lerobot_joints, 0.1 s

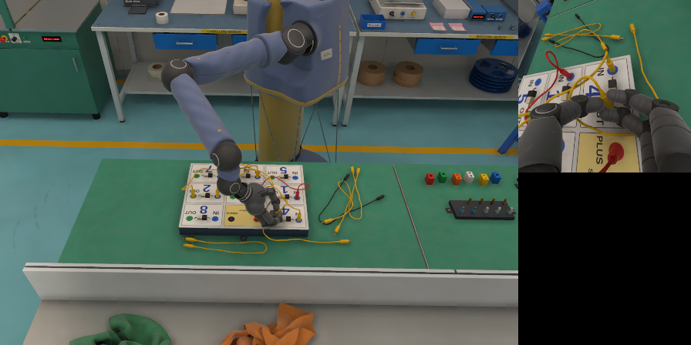R joints 49 100 -57 86 -69 46 141, 536 -788 75, 29 59 -75, 62 -72 -32, 0, tips 0 -12 160, 15 12 162, -15 3 157. Torso joints 555. Base. Camera 1166 -1551 1194, -50 53 -68, 71 70 2
{"j1.pos": 48.5, "j2.pos": 100.0, "j3.pos": -56.7, "j4.pos": 85.8, "j5.pos": -68.7, "j6.pos": 46.3, "j7.pos": 140.5, "grip.pos": 0, "thumb_x.pos": 0.0, "thumb_y.pos": -11.6, "thumb_z.pos": 159.7, "index_x.pos": 15.2, "index_y.pos": 11.9, "index_z.pos": 162.1, "middle_x.pos": -15.2, "middle_y.pos": 3.0, "middle_z.pos": 156.8, "t1.pos": 554.6, "forward.pos": 0.0, "left.pos": 0.0, "turn_left.pos": 0.0}

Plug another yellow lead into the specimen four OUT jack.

{"j1.pos": 48.5, "j2.pos": 100.1, "j3.pos": -57.2, "j4.pos": 85.9, "j5.pos": -68.1, "j6.pos": 46.4, "j7.pos": 140.6, "grip.pos": 0, "thumb_x.pos": 0.0, "thumb_y.pos": -5.3, "thumb_z.pos": 155.4, "index_x.pos": 15.2, "index_y.pos": 1.8, "index_z.pos": 157.6, "middle_x.pos": -15.2, "middle_y.pos": 4.9, "middle_z.pos": 157.9, "t1.pos": 554.5, "forward.pos": 0.0, "left.pos": 0.0, "turn_left.pos": 0.0}
